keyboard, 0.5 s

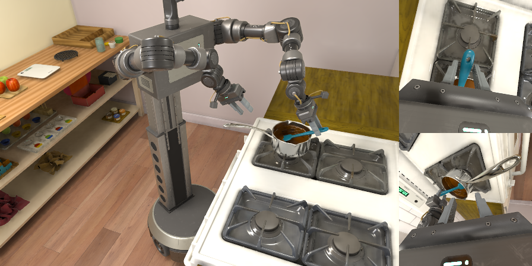R 148 725 1121, 63 78 -3, -65 55 53, 44. L 448 815 1084, 50 84 -22, -40 0 -91, 36. Base. Camera 1988, -3 60 80, 100 5 0

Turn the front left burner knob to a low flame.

R> i23 e29 l1 L> a33 r55 w14
